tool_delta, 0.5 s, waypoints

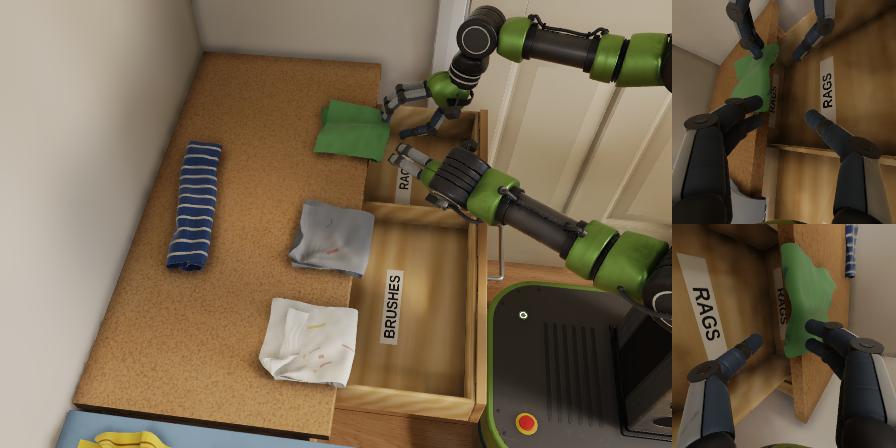R 93 930 882, -81 57 -13, -58 -81 9, 46, tips 0 -32 146, 12 31 147, -12 31 147. L 109 920 763, -45 49 75, 66 75 -10, 46, tips 0 32 145, 12 -31 147, -12 -31 146. Base. Camera 1697, -2 82 57, 100 3 0

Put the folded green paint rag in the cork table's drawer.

R488496491504512500501t500500500i500500500m500500500 L510491546505491505501t500500500i500500500m500500500 B500500500
